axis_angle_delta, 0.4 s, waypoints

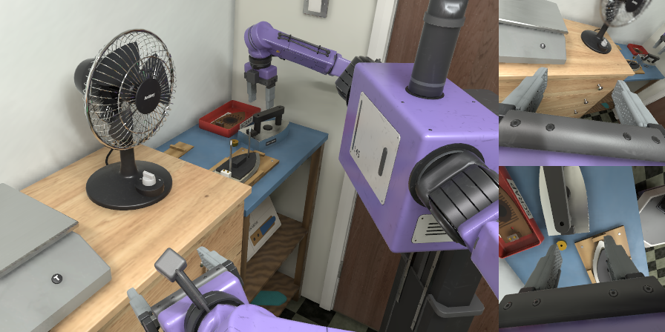R 241 -605 174, -9 -6 -99, -65 76 1, 62. L 511 301 321, 35 -87 -36, -87 -44 22, 94. Base. Camera 495 757 775, -14 -84 -52, -99 13 5

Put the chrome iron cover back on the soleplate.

right position: -3.6 -6.7 -1.3; rotation: -0.46 0.37 -0.81 6.4
left position: 0.0 0.0 0.0
base: 0.0 0.0 0.0
